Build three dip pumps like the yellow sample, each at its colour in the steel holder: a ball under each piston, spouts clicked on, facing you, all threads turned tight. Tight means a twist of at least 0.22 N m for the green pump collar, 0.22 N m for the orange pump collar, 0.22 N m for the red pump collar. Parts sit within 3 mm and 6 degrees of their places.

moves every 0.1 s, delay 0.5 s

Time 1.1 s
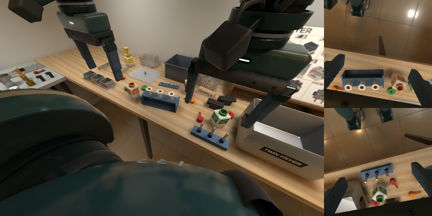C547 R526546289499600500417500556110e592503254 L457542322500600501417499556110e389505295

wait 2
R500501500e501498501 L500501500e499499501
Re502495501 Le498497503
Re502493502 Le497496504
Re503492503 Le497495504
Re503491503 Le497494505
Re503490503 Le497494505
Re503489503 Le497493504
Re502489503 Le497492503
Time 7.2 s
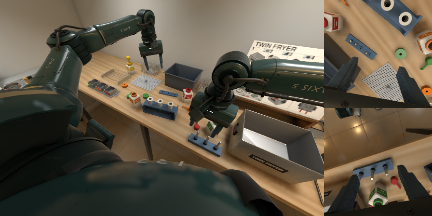C547 R534589304500600500421500562057e595527262 L490574397514599509403515479058e430531340

R503509507 L510541517493464487500
R501502502 L510549516492464487500
L510553516491464486500
L510554516491465485500
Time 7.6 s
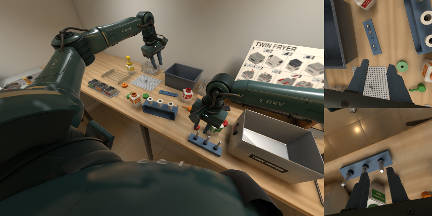C547 R540607315500600499425500566028e593537264 L495578404524596514434527430032e432534340

R500500500 L510554516490465485500
L510552515489467485500
L508542513491474488500
L506530509494482491500
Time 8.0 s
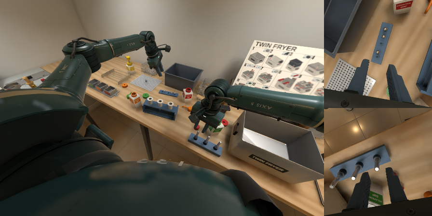C547 R541610317500600500426500567028e593538265 L499597411533592519487525404032e435543342

L503515504497490495500
L500505501
hold
L501500500
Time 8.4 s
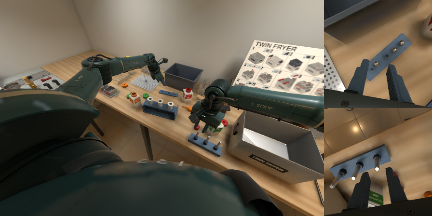C547 R541610317500600500426500567028e593538265 L504620418542587524539507408032e443555342

hold
R500501500 L500500500500501500500
R500509499 L500502498500504500500
R500518499 L501506496501507501500
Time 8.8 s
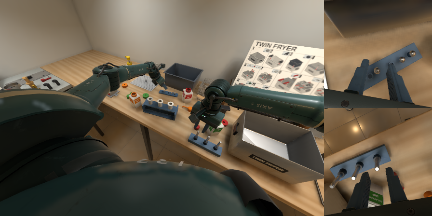C547 R541610317500600500426500567028e593538265 L505626419545586526551500414032e446558341

R500522500 L501516498501506501500
R500521500 L500523499
R500519500 L500517500
R500515500500500500500 L500506500
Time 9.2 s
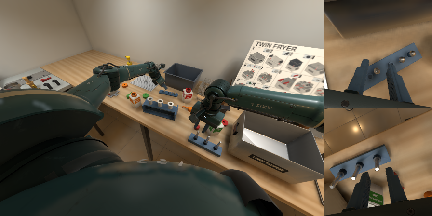C547 R541612317500600500425500567028e593539265 L505626419545586525548500412032e446558341

R500508500
hold
R500500500
hold
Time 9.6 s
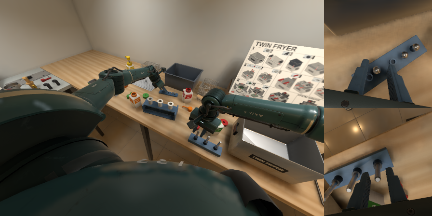C547 R541621317500600500425500567028e592544265 L505633418546586523543501410032e450562340

R500500500500500500480 L500500500500500500479
hold
hold
hold
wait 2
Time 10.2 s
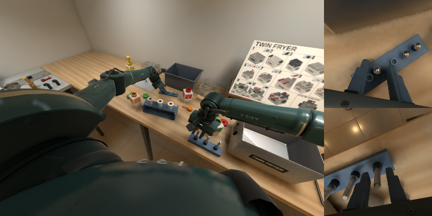C547 R541623317500600500425500567027e592545266 L505633418546586523544501410030e451562340

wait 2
R500484500 L497488494
R500466499 L493476487
R502453494 L486467478
R505449487e513468489 L484466469499500500500
R511453477 L482469463
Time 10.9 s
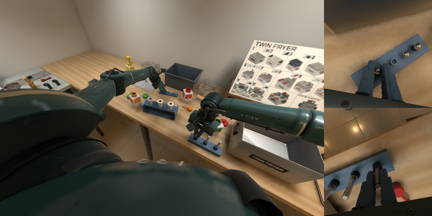C547 R541623317500600500425500567010e592545266 L505633418546586523544501410013e451562340

R517460467 L480473460
R522475456 L478477457
R525490449 L477481455
R526498447 L477485455
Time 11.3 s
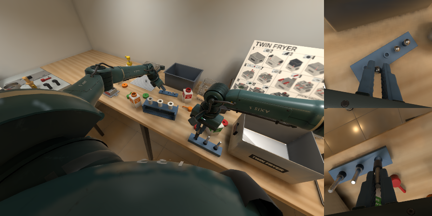C547 R542608315500600500425500567010e596534263 L501623411546586524544502410013e430553339

R526500447 L478487457
R526501447e526497449 L482491465
R525501448 L487496475
R520501458 L493499487
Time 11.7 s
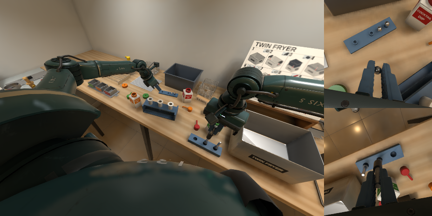C547 R550594299500600500425500567010e609527248 L492612393546586524544501410013e409546330

R515501470
R508501484
hold
hold
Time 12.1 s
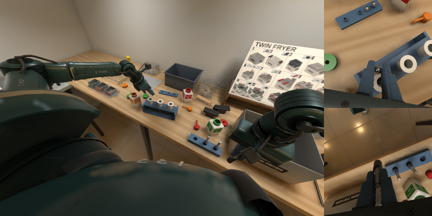C547 R561593276500600501425499567010e620527226 L483607377546585524544501410013e397543320

hold
L500505499
L500510498
L500512498
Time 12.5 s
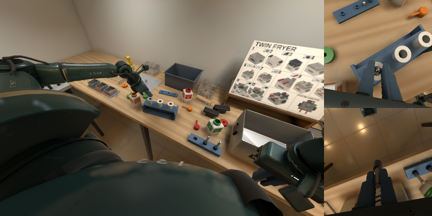C547 R566593265500600500425500567010e623528216 L482607374546586523544501410013e396543319

L499511499500500501511
L499506500
hold
hold
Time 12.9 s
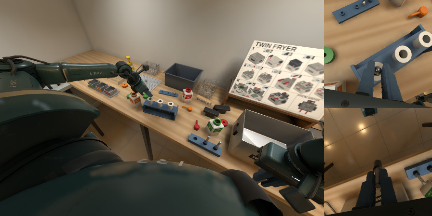C547 R566593265500600500425500567010e623528216 L482608374546586523544501410013e396543319

hold
hold
L509495496500501501500
L520490491500502503540
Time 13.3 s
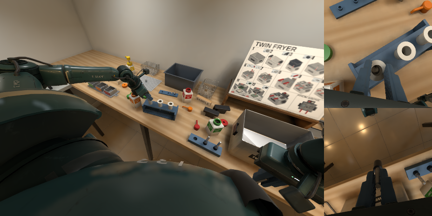C547 R566593265500600500425500567010e623528216 L482612374545586523544501410024e397544320

L534489484499503506540e519499519
L544492478498504508540e531498527
R501500500 L549496476498504509540
L549501475498504510533
L551501475497505509500
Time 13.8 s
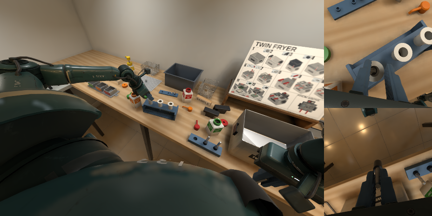C547 R566593265500600500425500567010e623528216 L486609372544587522542502409025e399544322

L551501475497505509500
L550501475497505509500
L550501475497505508500e561498514
L550500475497505508500e564495509
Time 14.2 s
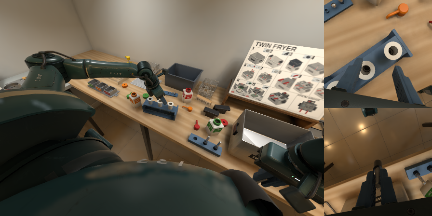C547 R566593265500600500425500567010e623528216 L506607361533593518537505407061e416544334

L550501475497505509500e565499503
L550501474497505509500e564500497
L550500474497505508500
L550501475496505507500
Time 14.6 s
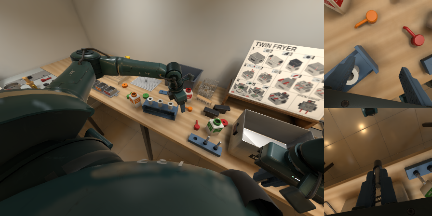C547 R566593265500600500425500567010e623528216 L528609350522597511529505404076e442545343

L548501476496505507500
L538502480497504506500
L526502486498503504500
L513501494
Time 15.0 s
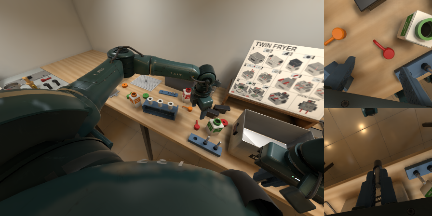C547 R566592265500600500425500567010e623528216 L550608339509599506521504402076e471543341

hold
L500500500
hold
L500502500
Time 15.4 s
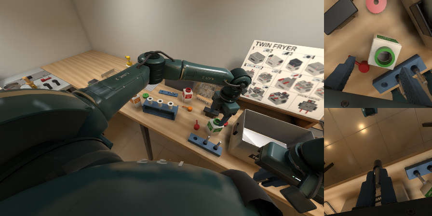C547 R566593265500600500425500567010e623528216 L567609331499600501515501401076e492545333

L500513501500501500500
L500524500500502500500
L501526500
L501522500
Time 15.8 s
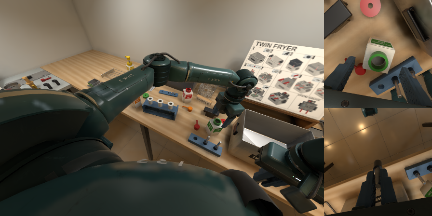C547 R566593265500600500425500567010e623528216 L568609330499600501515501401076e493545332

L500513500
hold
L500500500
L500500500
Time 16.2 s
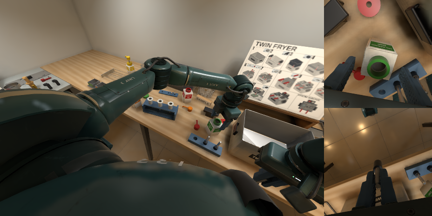C547 R566593265500600500425500567010e623528216 L568617330499600501513501401076e494549331

L500500500501500500477
hold
hold
hold
hold
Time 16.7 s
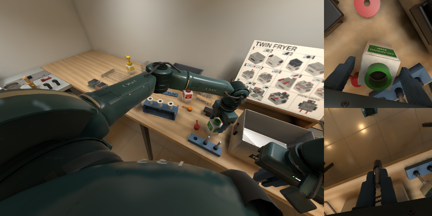C547 R566593265500600500425500567010e623528216 L568620330499600501513501401076e494551331

hold
hold
hold
L493486505499502500500
